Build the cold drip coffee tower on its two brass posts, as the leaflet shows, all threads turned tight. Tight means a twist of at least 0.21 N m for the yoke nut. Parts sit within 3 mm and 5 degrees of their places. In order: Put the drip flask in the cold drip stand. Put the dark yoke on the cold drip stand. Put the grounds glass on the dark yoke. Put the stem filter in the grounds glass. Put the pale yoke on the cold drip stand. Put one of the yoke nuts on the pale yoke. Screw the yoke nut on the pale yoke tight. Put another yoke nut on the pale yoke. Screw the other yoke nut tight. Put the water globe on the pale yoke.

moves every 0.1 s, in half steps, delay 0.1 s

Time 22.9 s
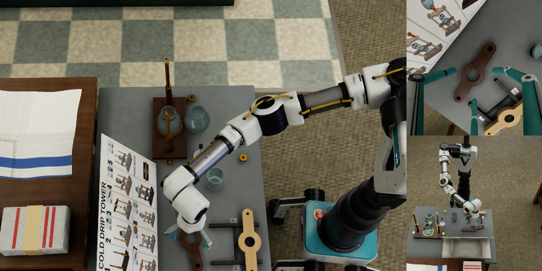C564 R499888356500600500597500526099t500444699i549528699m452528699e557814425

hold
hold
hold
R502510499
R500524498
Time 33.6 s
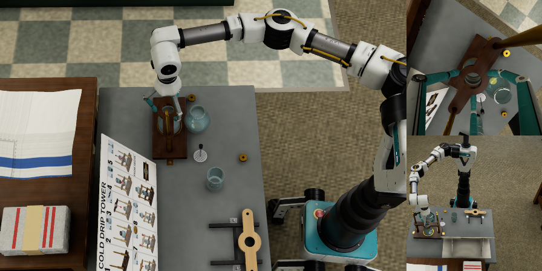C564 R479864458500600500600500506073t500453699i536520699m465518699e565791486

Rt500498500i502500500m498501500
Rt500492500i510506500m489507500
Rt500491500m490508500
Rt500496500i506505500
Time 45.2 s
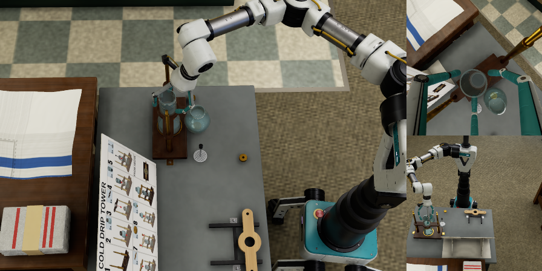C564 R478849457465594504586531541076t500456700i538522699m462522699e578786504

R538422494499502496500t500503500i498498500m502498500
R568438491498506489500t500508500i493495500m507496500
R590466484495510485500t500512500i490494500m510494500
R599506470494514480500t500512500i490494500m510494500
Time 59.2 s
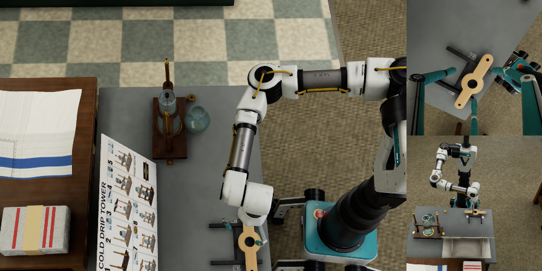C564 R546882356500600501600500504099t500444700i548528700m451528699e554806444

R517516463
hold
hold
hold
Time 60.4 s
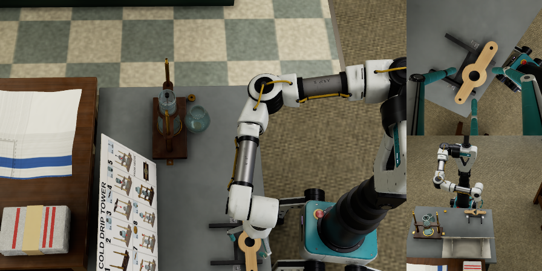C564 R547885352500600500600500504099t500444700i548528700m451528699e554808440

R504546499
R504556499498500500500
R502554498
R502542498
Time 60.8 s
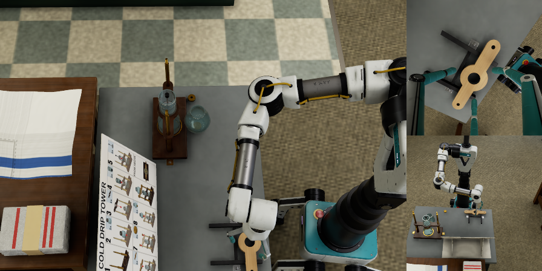C564 R548892352500600500600500504099t500444700i548528700m451528699e555812440

R502526498500500500500
hold
hold
Rt500502500i498499500m502499500
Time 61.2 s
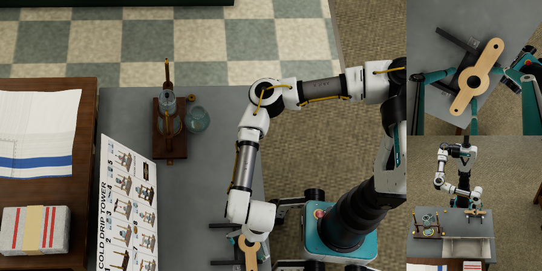C564 R548896352500600500600500504099t500444700i548528700m451528699e556814440

Rt500508500i493496500m507496500
Rt500511500i490494500m510494500
R500498498t500512500i490494500m510494500
Rt500505500i497498500m504498500
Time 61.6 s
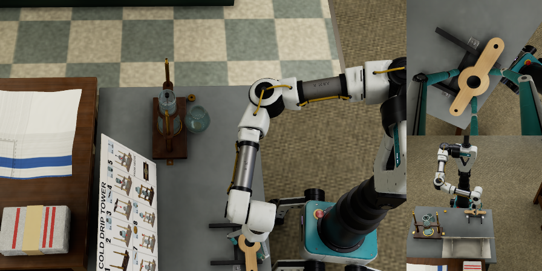C564 R548896352500600500600500504077t500455700i539522700m461522699e556814440

Rt500508498i489494498m510494498
Rt500519496i476485494m523486495
Rt500530493i465478489m535478490
Rt500530493
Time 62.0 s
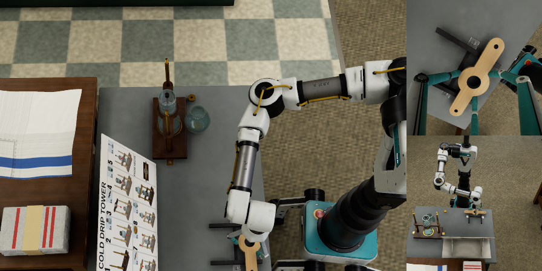C564 R548896352500600500600500504069t500458699i534521699m466522699e556814440

Ri468478490m532478490
Rt500527495i469479491m530478491
Rt500526495i470479491m529478491
hold
Rt500525495i472479492m528478492
hold
R502496500m527478492
R496484507i473479492
R490466518
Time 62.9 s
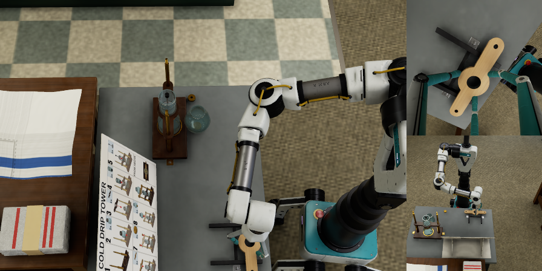C564 R548896352500600500600500504069t500458699i534521699m465521699e556814440

R476442542
R464422566m528477492
R454408584
R450402593i473478491
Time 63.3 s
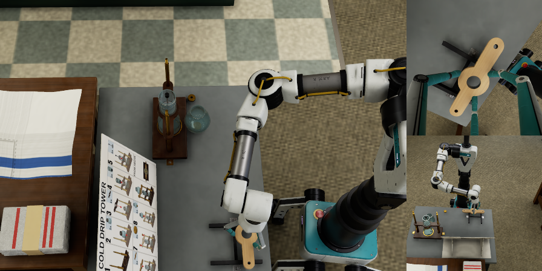C564 R543886360500600499600500503069t500458699i534520699m465521699e555808449

R447400599
R444400600
R444402602t500527495i472478491m527476491
R443404604
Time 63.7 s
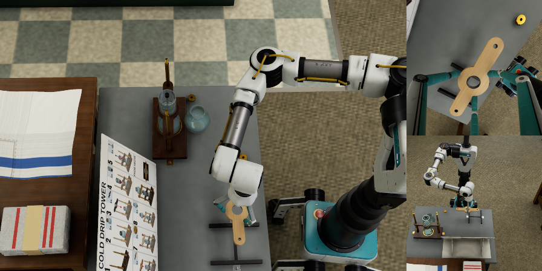C564 R535872374500600499600500504069t500457699i534520699m466521699e555801459

R443406606
R443408606
R443410606
R440410607
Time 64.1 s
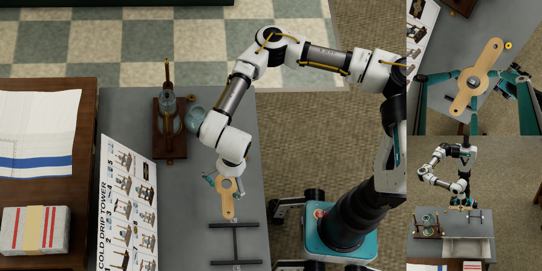C564 R525856393500600499600500504069t500457699i534520699m465520699e559791475

R442414610
R439416611
R441420614t500528494i473477491m528476491
R441422614502500500500
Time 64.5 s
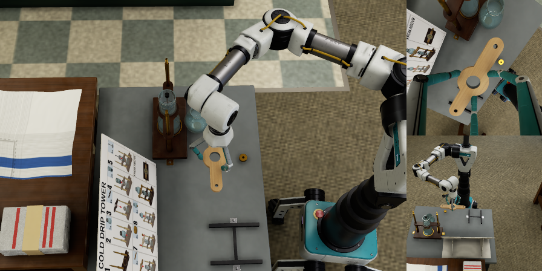C564 R516845408500600499600500504069t500457699i534520699m465520699e562786482

R443420614
R443420614
R441422616
R437426615
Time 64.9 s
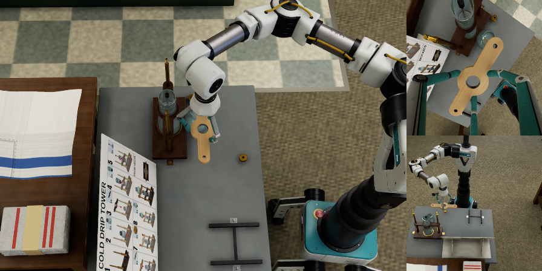C564 R507833426500600500600500504069t500456699i534519699m465519699e566780489

R430434615
R426442614
R425452610
R430462601t500529494i474477491m527476490
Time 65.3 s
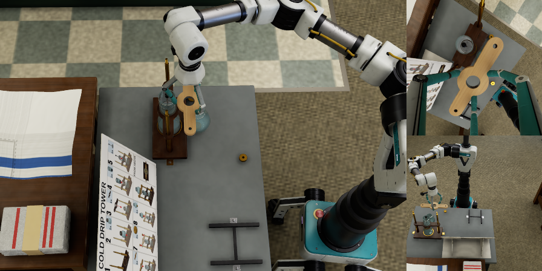C564 R494822447501600499600499504069t500456699i534519699m465519699e568773491

R443472577
R459484552
R477492530t500530494m526475491
Ri473478491
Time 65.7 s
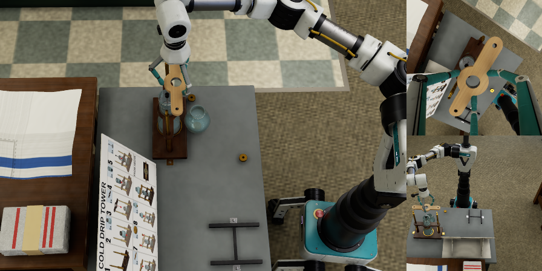C564 R486819458501600500600499504069t500456699i534518699m466519698e567770488

Rt500531494
R502496498
hold
hold
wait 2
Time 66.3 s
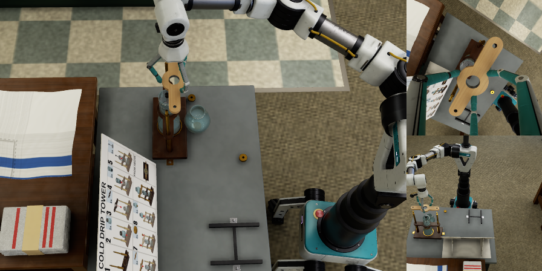C564 R485819458500600500600500504069t500455699i534518699m465518698e567770488

R503496497
hold
Ri474478492m525474491
hold
R503496497
hold
Ri476477492
R500496498
R488500497
R476502497
R468506495500502502500
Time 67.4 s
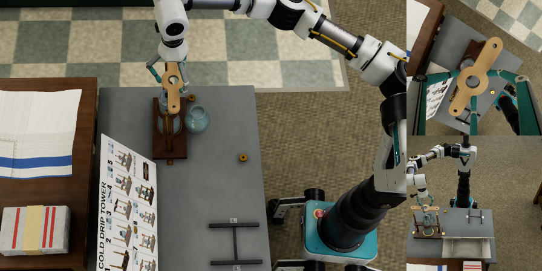C564 R484819458500600500600500504069t500455699i534518699m465518698e566769486

R470510497
R480508497
hold
hold
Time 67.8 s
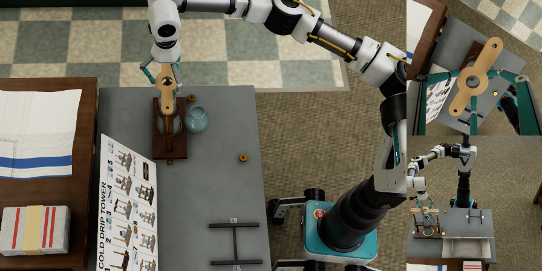C564 R480821458500600500600500503069t500455699i534518699m465518698e564770483

Ri477477492m524474491
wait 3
R503500497
R503504497
R503508497
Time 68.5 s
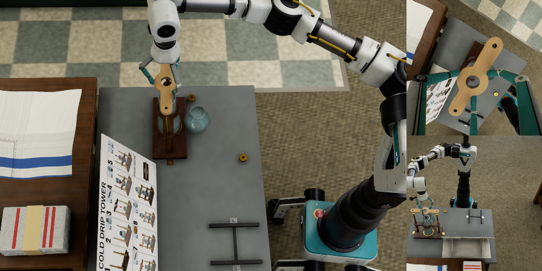C564 R479821458499600500600501503069t500455699i534518699m465518698e564770483

R502510498
R502510498
R503510497
R503510497i478477492m523474491
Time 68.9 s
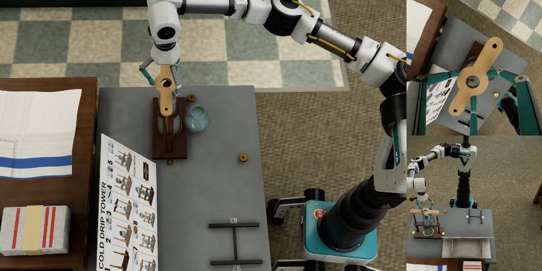C564 R479823458500600500600500503069t500455699i534518699m465518698e564771483

R503512497
R503512497
R503512497
R503512497
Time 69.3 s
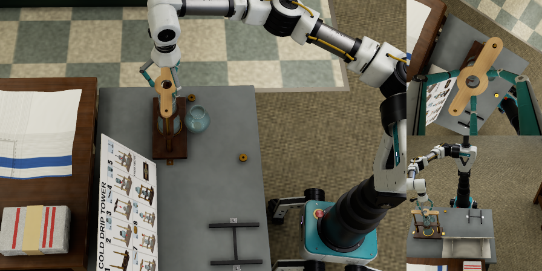C564 R479826458500600500600500503069t500455699i534517699m465518698e564772484

R502512498i479477492
R502510498
R502510498
R502508498
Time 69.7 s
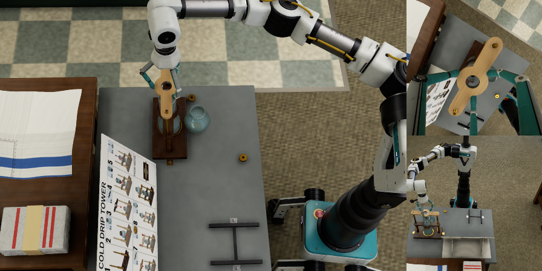C564 R479828458500600500600500503069t500455699i534517699m465518698e564773484

hold
R502502498i480476493m522474492
hold
R502498498
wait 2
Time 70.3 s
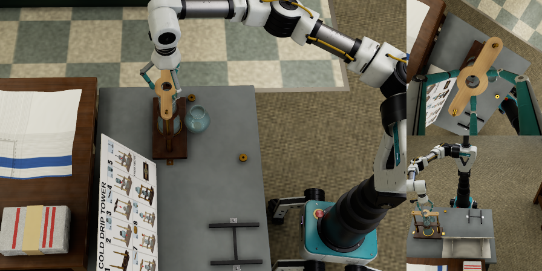C564 R479828458500600500600500503070t500454699i534517699m465518698e564774484

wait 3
Rt500516498i490488497m512488497
Rt500499500i500500501m500500501
R503498497i501500500m499500500
Rt500499500i501500500m499500500
Rt500499500i502500500m498500500
Rt500498500i502501500m498501500
Rt500492500i511507500m490506500
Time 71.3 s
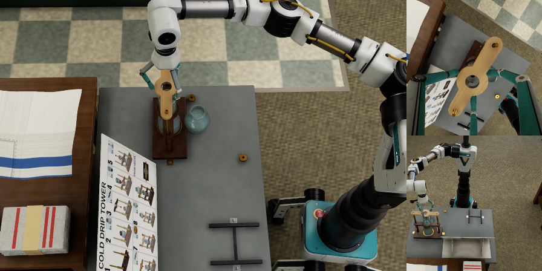C564 R479829458500600500600500503075t500451699i537519699m463519699e564774484

Ri511508500m490507500
Rt500497500i507506500m494505500
Rt500502500
Rt500502501
R502496498m500501501
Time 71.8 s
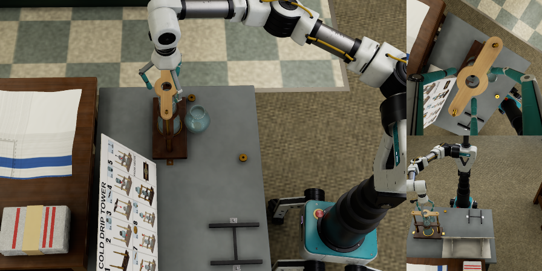C564 R479829458500600500600501503094t500446699i546526699m454526699e564774484

hold
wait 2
R505480495
R512462492500498500500t500503500i497499500m502499500
R534444485500492500500t500508500i492496501m507496500
